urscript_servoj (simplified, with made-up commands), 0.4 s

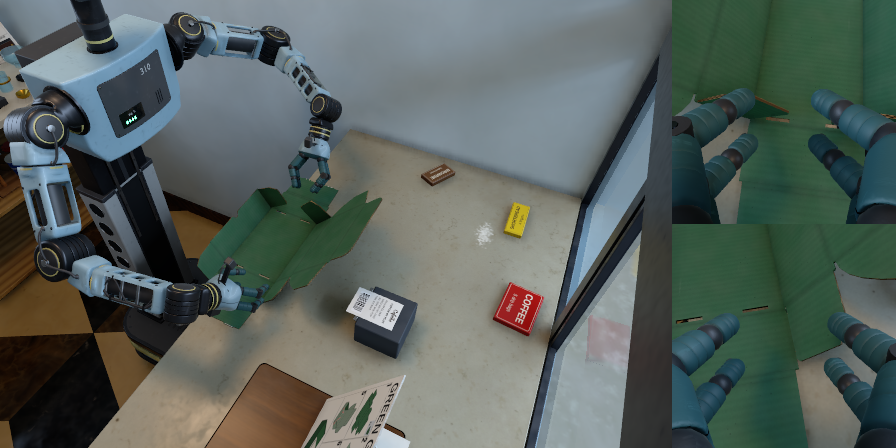R joints 21 31 -14 80 83 -81 14, 516 -179 75, 12 77 -62, 99 -16 0, 58, tips 19 -37 131, 19 37 131, -19 38 131, -19 -38 131. L joints 50 59 -65 97 109 -56 27, 481 158 115, 7 -70 -71, -99 -12 3, 37, tips 19 26 131, 19 -27 131, -19 -27 131, -19 27 131. Torso joints 794. Base. Camera 1007 -689 1024, -31 61 -73, 89 46 0
right: servoj([0.3683, 0.5356, -0.2432, 1.3975, 1.4514, -1.4152, 0.2487])
right: rq_move(122)
right: set_thumb([0.019, -0.037, 0.131])
right: set_index([0.019, 0.037, 0.131])
right: set_middle([-0.019, 0.038, 0.131])
right: set_ring([-0.019, -0.038, 0.131])
left: servoj([0.8682, 1.0379, -1.1372, 1.6892, 1.9097, -0.9858, 0.4704])
left: rq_move(171)
left: set_thumb([0.019, 0.026, 0.131])
left: set_index([0.019, -0.027, 0.131])
left: set_middle([-0.019, -0.027, 0.131])
left: set_ring([-0.019, 0.027, 0.131])
set_torso([0.794])
set_base([0.000, 0.000, 0.0000])

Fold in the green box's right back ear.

right: servoj([0.3851, 0.5573, -0.1921, 1.3102, 1.4682, -1.3926, 0.2178])
right: set_ring([-0.019, -0.037, 0.131])
left: servoj([1.0218, 0.8894, -1.2606, 1.8212, 1.6012, -1.0757, 0.8087])
left: rq_move(206)
left: set_thumb([0.019, 0.018, 0.131])
left: set_index([0.019, -0.019, 0.131])
left: set_middle([-0.019, -0.020, 0.131])
left: set_ring([-0.019, 0.019, 0.131])
set_base([0.000, 0.000, 0.0001])
